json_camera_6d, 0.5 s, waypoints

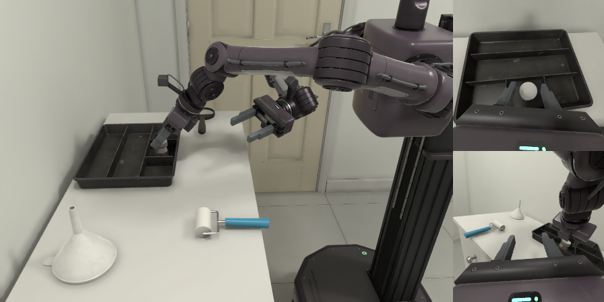R 42 -54 928, -80 39 -46, -59 -64 48, 56. L -179 -33 1006, -63 62 46, 14 -49 86, 52. Camera 530, 0 -87 -50
{"right": {"position": [0.042, -0.054, 0.928], "rotation": [0.111, -0.661, -0.742, -0.593, -0.643, 0.485], "gripper": 0.056}, "left": {"position": [-0.179, -0.033, 1.006], "rotation": [-0.761, -0.609, -0.224, 0.139, -0.491, 0.860], "gripper": 0.052}}

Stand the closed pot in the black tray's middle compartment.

{"right": {"position": [0.042, -0.054, 0.928], "rotation": [0.112, -0.662, -0.741, -0.592, -0.644, 0.485], "gripper": 0.056}, "left": {"position": [-0.145, -0.069, 0.980], "rotation": [-0.760, -0.610, -0.224, 0.139, -0.490, 0.861], "gripper": 0.052}}
